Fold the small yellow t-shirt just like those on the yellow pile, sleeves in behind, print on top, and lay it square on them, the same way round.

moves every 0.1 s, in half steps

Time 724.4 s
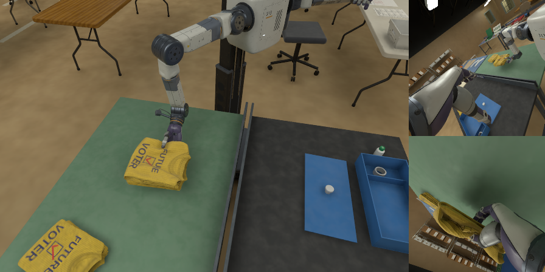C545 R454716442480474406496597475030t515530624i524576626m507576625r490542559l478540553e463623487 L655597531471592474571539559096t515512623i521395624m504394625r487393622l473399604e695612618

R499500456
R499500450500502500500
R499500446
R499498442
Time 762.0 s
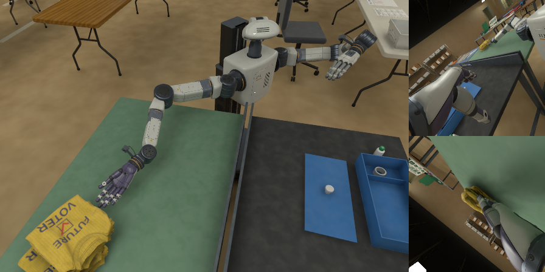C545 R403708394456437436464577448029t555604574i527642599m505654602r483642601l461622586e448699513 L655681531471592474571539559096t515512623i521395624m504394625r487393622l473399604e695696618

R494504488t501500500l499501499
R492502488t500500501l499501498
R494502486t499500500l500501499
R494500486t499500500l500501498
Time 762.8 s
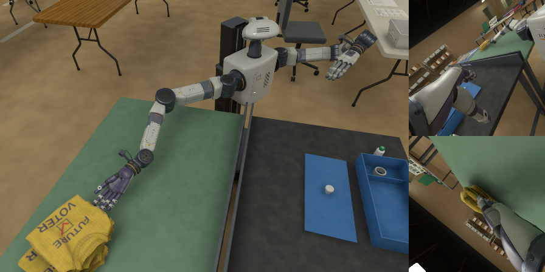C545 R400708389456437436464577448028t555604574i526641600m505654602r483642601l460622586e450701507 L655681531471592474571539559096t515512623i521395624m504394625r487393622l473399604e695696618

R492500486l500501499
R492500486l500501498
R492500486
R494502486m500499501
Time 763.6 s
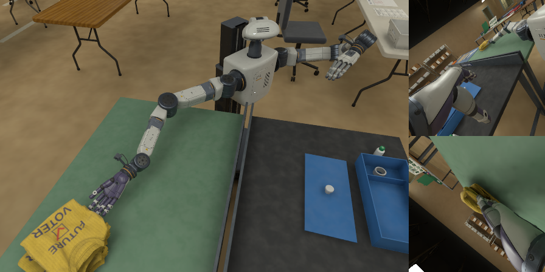C545 R397709383456437436464578448028t555604574i526641600m505653602r483642601l460622587e454702500 L655681531471592474571539559096t515512623i521395624m504394625r487393622l473399604e695696618

R496500490l500502497
R496500490l500501499
R496500490l500499500
R496500492
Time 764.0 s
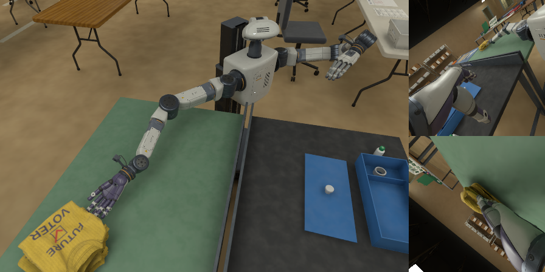C545 R396709381456437436464578448028t555604574i526641600m504653602r483642601l460624584e455703498 L655681531471592474571539559096t515512623i521395624m504394625r487393622l473399604e695696618

R498500494l500499501
R498500496
R498500496
R498500496
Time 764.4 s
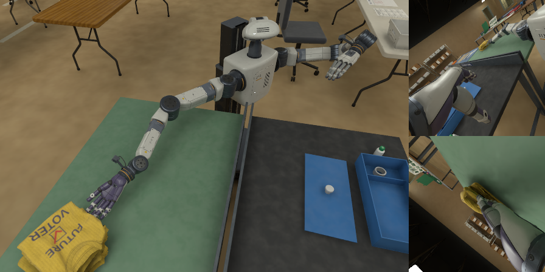C545 R395709380456437436465578448028t555604574i526641600m504653602r483642601l460623585e456703496 L655681531471592474571539559096t515512623i521395624m504394625r487393622l473399604e695696618

R498500496m500499500
R498500496
hold
Rm500498502
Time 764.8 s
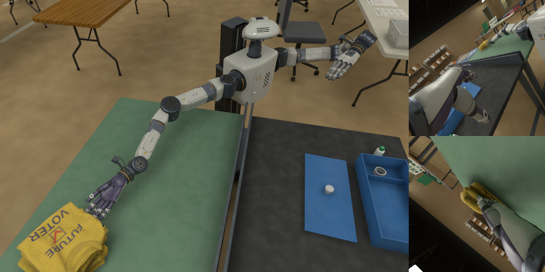C545 R395709379456437436464578448028t555604574i526641600m504653601r483642601l460623585e457704495 L655681531471592474571539559096t515512623i521395624m504394625r487393622l473399604e695696618

Rm500499502
hold
Rm500499502
Rm500500501
R502496502
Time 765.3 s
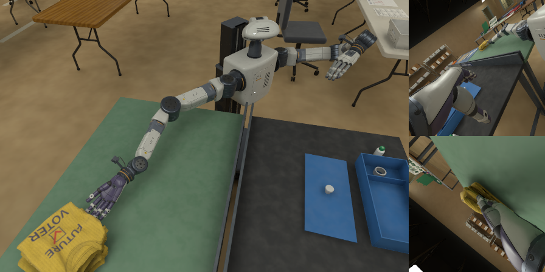C545 R395709379456437436464578448028t555604574i526641600m504653603r483642601l460623585e457704495 L655681531471592474571539559096t515512623i521395624m504394625r487393622l473399604e695696618

R504494506m501500500
R504492504
R502492502m500501498
R500494498m499501499
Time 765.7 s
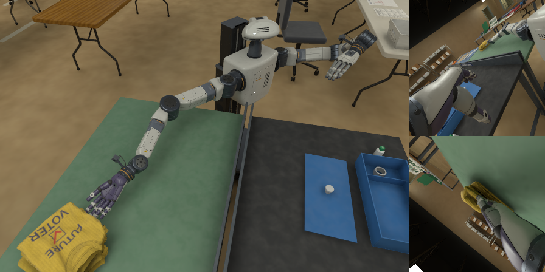C545 R396707380456437436464578448028t555604574i526641600m505653603r483642601l460623585e456703497 L655681531471592474571539559096t515512623i521395624m504394625r487393622l473399604e695696618

hold
R498500498
R498500498
R498500496
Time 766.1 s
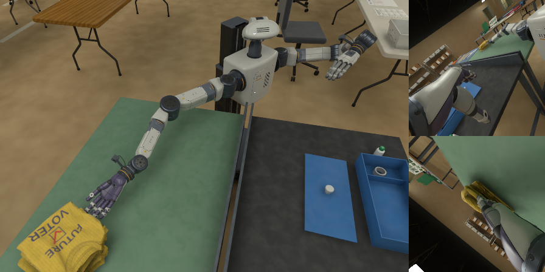C545 R395707380456437436464577448029t555604574i526641600m504654602r483642601l460623585e457703496 L655681531471592474571539559096t515512623i521395624m504394625r487393622l473399604e695696618

Rm500499501
R498500494
R498500494
R498500492m501500500
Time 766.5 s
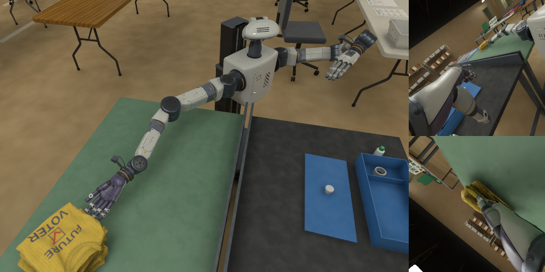C545 R395707379456437436465578448028t555604574i526641600m504654602r483642601l460623585e457703495 L655681531471592474571539559096t515512623i521395624m504394625r487393622l473399604e695696618

R498500494m501501498
R498500494
R496500492m500500499
R496500490
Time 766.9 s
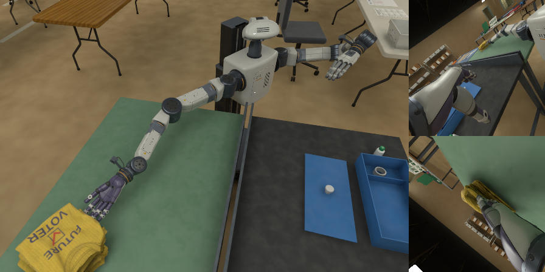C545 R394707377456437436464578448029t555604574i526642600m505654601r483642601l460623585e459704492 L655681531471592474571539559096t515512623i521395624m504394625r487393622l473399604e695696618

R496500490m499499501
R496500492
R498500492
R496500492m500499502
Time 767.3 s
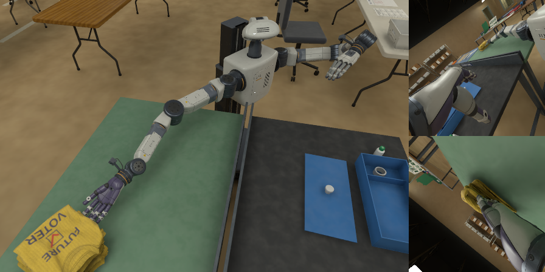C545 R394707376456437436464578448029t555604574i526642600m504654601r483642601l460623585e461705489 L655681531471592474571539559096t515512623i521395624m504394625r487393622l473399604e695696618

R496498492
R498500492
R498500492
R498500492
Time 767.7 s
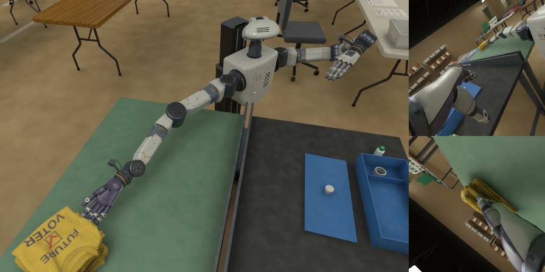C545 R393707374456437436465578448029t555604574i526642599m505653602r483642601l460623585e464706486 L655681531471592474571539559096t515512623i521395624m504394625r487393622l473399604e695696618

R496498494500500500500
R498500496m499499501
R498500496
hold
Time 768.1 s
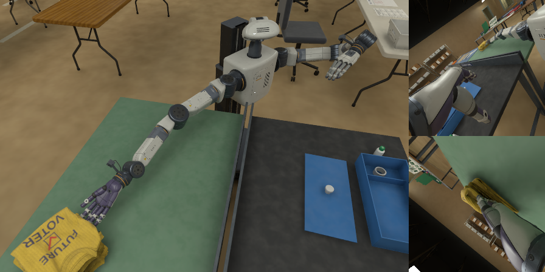C545 R392707373456437436465578448028t555604574i526642599m504653602r483642601l460623585e467706484 L655681531471592474571539559096t515512623i521395624m504394625r487393622l473399604e695696618

R498500496
hold
R500500498
R500498498
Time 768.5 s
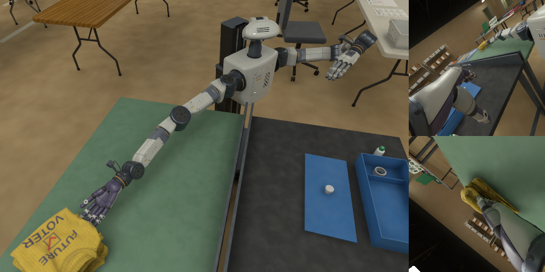C545 R392707372456437436465578448028t555604574i526642599m504653602r483642601l460623585e469707482 L655681531471592474571539559096t515512623i521395624m504394625r487393622l473399604e695696618

Rm500500499
hold
hold
hold
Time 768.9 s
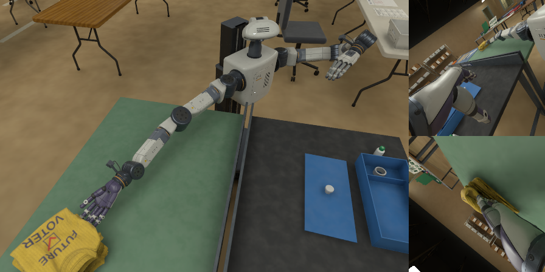C545 R392707372456437436464578448028t555604574i526642599m504653601r483643601l460623585e469707481 L655681531471592474571539559096t515512623i521395624m504394625r487393622l473399604e695696618

R500500502m500500501
hold
R500500504
R502500506
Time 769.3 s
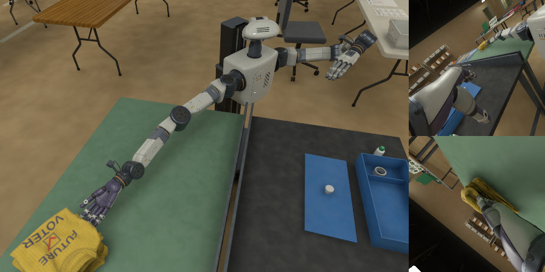C545 R392707372456437436464578448029t555604574i526642599m504653602r483643601l460623585e468707482 L655681531471592474571539559096t515512623i521395624m504394625r487393622l473399604e695696618

R502500508
R504500508
R504500506
R504500508
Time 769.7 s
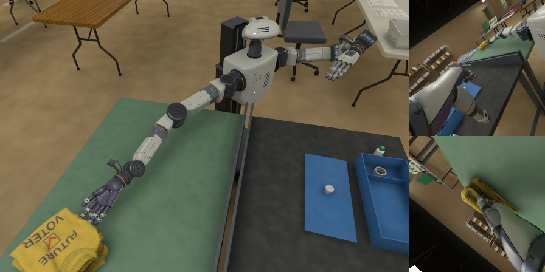C545 R393707374456437436464578448028t555604574i526642599m504653602r483643601l460623585e464706486 L655681531471592474571539559096t515512623i521395624m504394625r487393622l473399604e695696618

R504500510
R504500514
R508500514
R508500516
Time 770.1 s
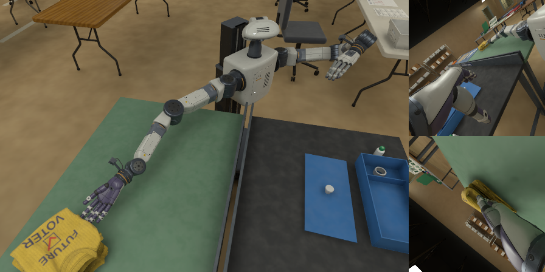C545 R394707376456437436465578448029t555604574i526642599m504653602r483643601l460623585e460704491 L655681531471592474571539559096t515512623i521395624m504394625r487393622l473399604e695696618

R508500516
R508498518502500500500
R510496518e477498534
R510494520504500498500
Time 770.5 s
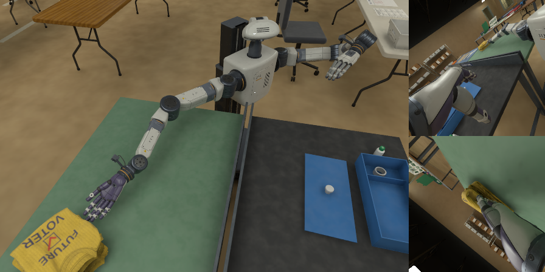C545 R396707380456438435465578449029t555604574i526642599m504653602r483643601l460623585e456703497 L655681531471592474571539559096t515512623i521395624m504394625r487393622l473399604e695696618

R512492520
R512492520504500498500
R512490520
R512490518502500498500
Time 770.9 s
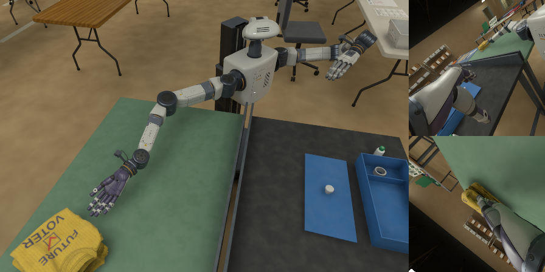C545 R398705384455440434466580451029t555604574i526642599m504653602r483643600l460623585e452701503 L655681531471592474571539559096t515512623i521395624m504394625r487393622l473399604e695696618

R510490516
R510492514502498500500
R508492514i500502497
R508492512502500498500i500501498
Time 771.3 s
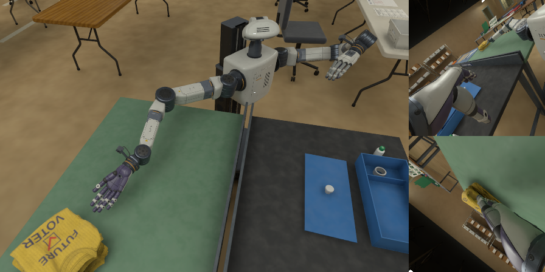C545 R400704387455441433467581451029t555604574i526642599m504653602r483643600l460623585e450699508 L655681531471592474571539559096t515512623i521395624m504394625r487393622l473399604e695696618

R506494510i500502497
R506494508
R506496508i501503497r499503497
R504496508
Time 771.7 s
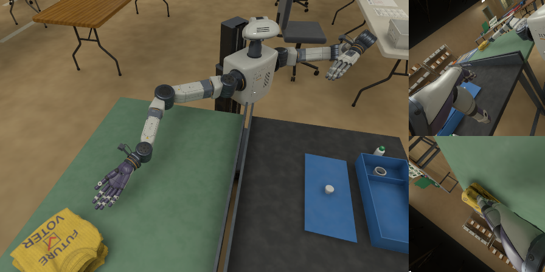C545 R401703389454442433467582452028t555604574i526642599m504653602r483643600l460623585e449697510 L655681531471592474571539559096t515512623i521395624m504394625r487393622l473399604e695696618

R502498504502500500500i501503497r499503496
Ri500502497
Rr501500500
Rr500499501
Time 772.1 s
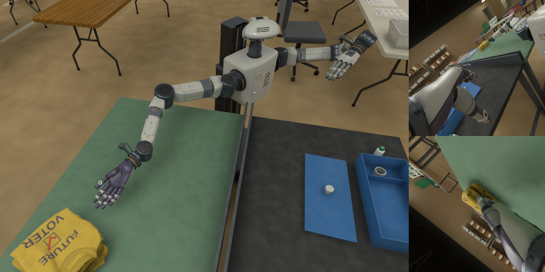C545 R402702389454443432467582453029t555604574i527643598m504653602r482646597l460623585e449696511 L655681531471592474571539559096t515512623i521395624m504394625r487393622l473399604e695696618

Ri500501498
R502498500i500501498
R506494502i500501498
R508490502502500498500
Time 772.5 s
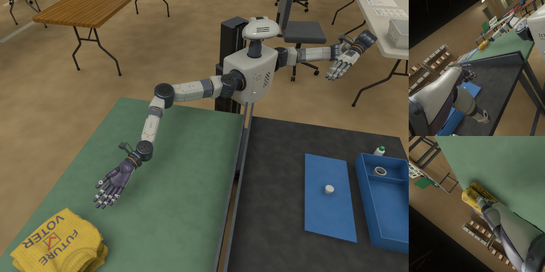C545 R402702390454443432467582453028t555604574i526641600m504653602r482645597l460623585e449696511 L655681531471592474571539559096t515512623i521395624m504394625r487393622l473399604e695696618

R510488502
R512488500504498498500
R512488500504498498500
R512484502504498498500
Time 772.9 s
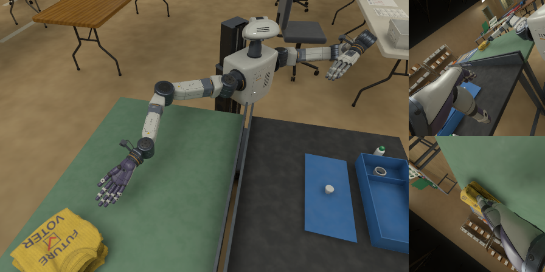C545 R405699390454445430469584455028t555604574i526641600m504653602r482645597l460623585e449693512 L655681531471592474571539559096t515512623i521395624m504394625r487393622l473399604e695696618

R514482502504500498500
R516480502504500496500
R520480502504498496500
R522478502506498496500
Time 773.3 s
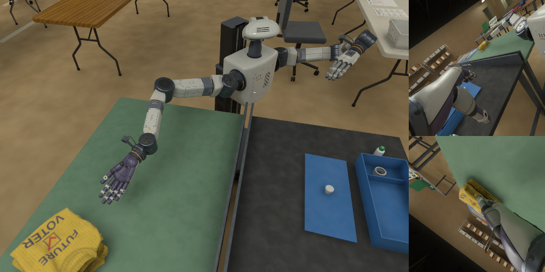C545 R408696390453448429472586457028t555604574i526641600m504653602r482645597l460623585e449689513 L655681531471592474571539559096t515512623i521395624m504394625r487393622l473399604e695696618

R524474502506498496500e502478508
R526472502506498496500e502478506
R526470502508498496500e504474506
R528468502508498496500
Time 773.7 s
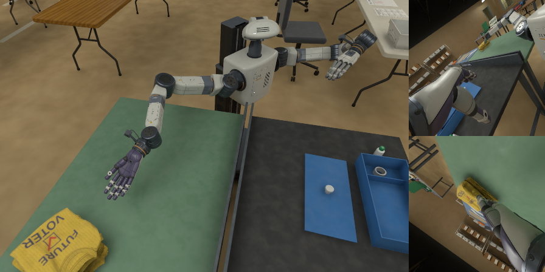C545 R413690390452454425475589462028t555604574i526641600m504653602r482645597l460623585e450684514 L655681531471592474571539559096t515512623i521395624m504394625r487393622l473399604e695696618

R530464504508498496500
R534462501508498494500
R534462501510498494500
R534462501510498494500
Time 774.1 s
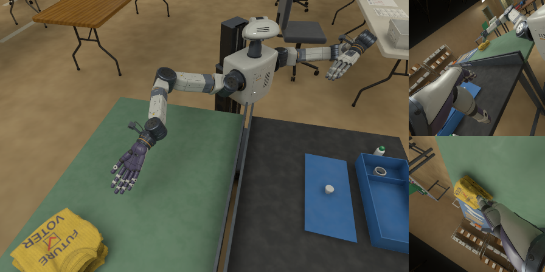C545 R419683391451460422479592466028t555604574i526641600m504653602r482645597l460623585e451677515 L655681531471592474571539559096t515512623i521395624m504394625r487393622l473399604e695696618

R534460503510498494500
R534460503508498494500
R536460501510498494500e510478500
R536460501510496496500e508482498
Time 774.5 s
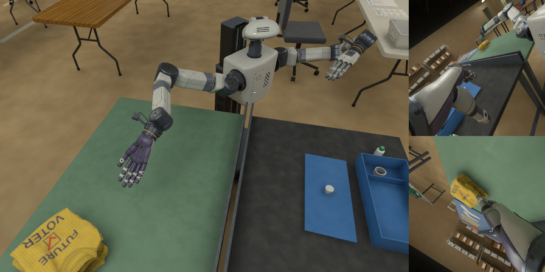C545 R428675391451469418484595474028t555604574i526641600m504653602r482645597l460623585e454671516 L655681531471592474571539559096t515512623i521395624m504394625r487393622l473399604e695696618

R536460501510496494500
R534462501508498494500
R534462501508498494500
R532466502508498496500
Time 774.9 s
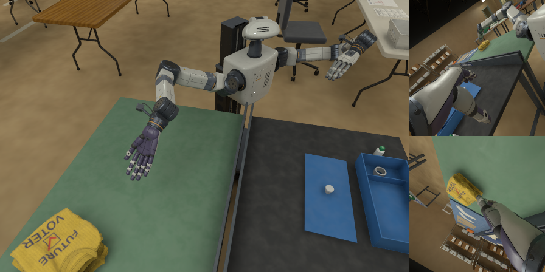C545 R434668392452475416488597479028t555604574i526641600m504653602r482645597l460623585e456667515 L655681531471592474571539559096t515512623i521395624m504394625r487393622l473399604e695696618

R530468502508498496500
R528468502508498496500
R526470502508498496500
R522472502506498496500
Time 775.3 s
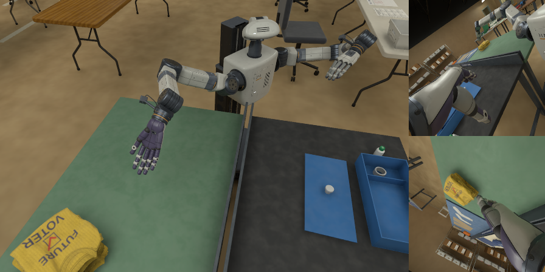C545 R440662392452482414491598484028t555604574i526641600m504653602r482645597l460623585e458664513 L655681531471592474571539559096t515512623i521395624m504394625r487393622l473399604e695696618

R520474502506500496500
R520478502504500496500
R518480502504498496500
R516482502504498498500
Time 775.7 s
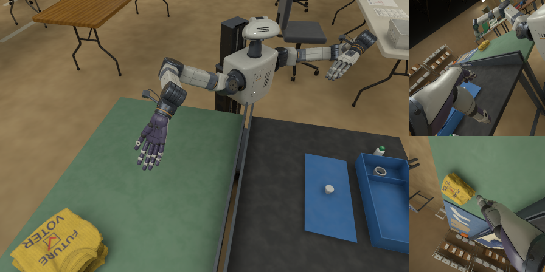C545 R444657392452486413494599488028t555604574i526641600m504653602r482645597l460623585e461661512 L655681531471592474571539559096t515512623i521395624m504394625r487393622l473399604e695696618

R514484500504498498500
R514486500504500498500
R512488500
R510488500502500498500
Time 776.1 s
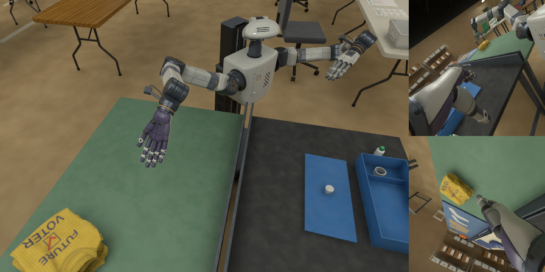C545 R447654392452490413495599491028t555604574i526641600m504653602r482645597l460623585e463659511 L655681531471592474571539559096t515512623i521395624m504394625r487393622l473399604e695696618

R508490500502498498500
R506492500
R504496500502500500500
hold
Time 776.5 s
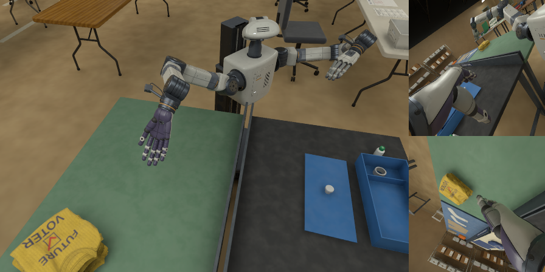C545 R448653392453491412496600492028t555604574i526641600m504653602r482645597l460623585e464658510 L655681531471592474571539559096t515512623i521395624m504394625r487393622l473399604e695696618

hold
hold
hold
hold
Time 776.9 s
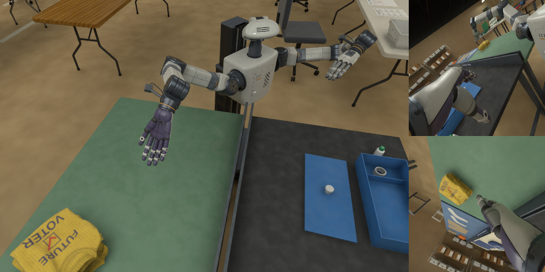C545 R448653392453491412496600492028t555604574i526641600m504653602r482645597l460623585e464658510 L655681531471592474571539559096t515512623i521395624m504394625r487393622l473399604e695696618

hold
hold
hold
hold
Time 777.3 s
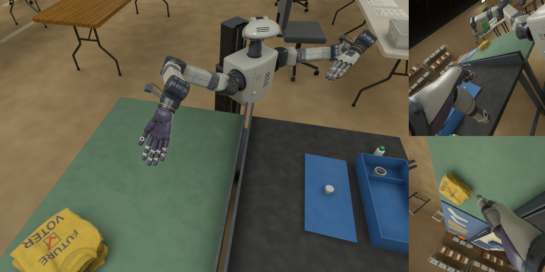C545 R448653392453491412496600492028t555604574i526641600m504653602r482645597l460623585e464658510 L655681531471592474571539559096t515512623i521395624m504394625r487393622l473399604e695696618

done
